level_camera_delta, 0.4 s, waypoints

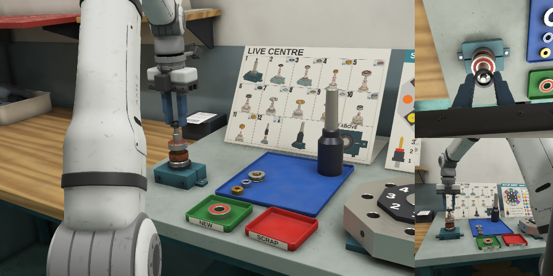R -92 291 993, 0 100 0, 83 0 -56, 29. Base. Camera 446, -2 32 95, 100 6 0

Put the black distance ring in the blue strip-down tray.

R569487505500500500473 B500500500
